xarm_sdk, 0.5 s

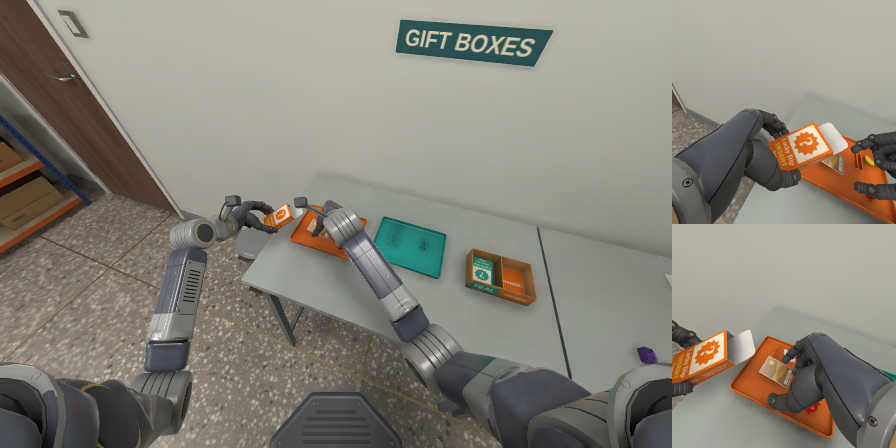R 594 55 97, 20 43 -88, 95 -29 7, 35, tips 14 11 125, 15 80 126, 6 43 74, -10 41 66, -21 39 60. L 595 195 111, 25 -67 -70, -94 -34 -1, 53, tips 15 -11 124, 24 -79 125, 7 -78 125, -10 -42 56, -22 -42 51. Base. Head 0 49. Camera 112 1 648, 66 0 -75, 0 -100 0
right.set_servo_cartesian([594.3, 54.8, 96.9, 175.3, -28.1, 75.5])
right.set_gripper_position(313)
right.move_thumb(14.4, 11.4, 124.8)
right.move_index(14.8, 80.0, 125.6)
right.move_middle(6.1, 43.4, 74.3)
right.move_ring(-9.7, 40.5, 66.0)
right.move_little(-21.3, 39.4, 59.8)
left.set_servo_cartesian([595.4, 194.6, 111.3, -179.2, -46.0, -70.9])
left.set_gripper_position(466)
left.move_thumb(15.3, -10.9, 124.4)
left.move_index(24.1, -78.7, 125.0)
left.move_middle(6.8, -78.5, 125.0)
left.move_ring(-10.4, -41.8, 56.2)
left.move_little(-21.8, -41.6, 51.3)
base.move(0.0, 0.0, 0.0)
head.move(0.0, 48.6)

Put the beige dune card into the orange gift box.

right.set_servo_cartesian([637.0, 19.1, 44.4, 180.8, -31.6, 65.8])
right.set_gripper_position(295)
right.move_thumb(14.6, 13.6, 124.8)
right.move_index(15.0, 80.3, 125.7)
right.move_middle(6.1, 43.5, 74.9)
right.move_ring(-9.7, 39.5, 66.0)
right.move_little(-21.3, 38.4, 59.8)
left.set_servo_cartesian([648.3, 133.8, 110.1, -177.5, -59.7, -62.6])
left.set_gripper_position(337)
left.move_thumb(17.3, -21.9, 123.4)
left.move_index(23.7, -73.3, 124.4)
left.move_middle(6.6, -73.0, 124.0)
left.move_ring(-10.6, -42.1, 55.9)
left.move_little(-21.2, -41.1, 51.8)
base.move(-0.3, -0.2, 0.0)
head.move(0.2, 48.7)
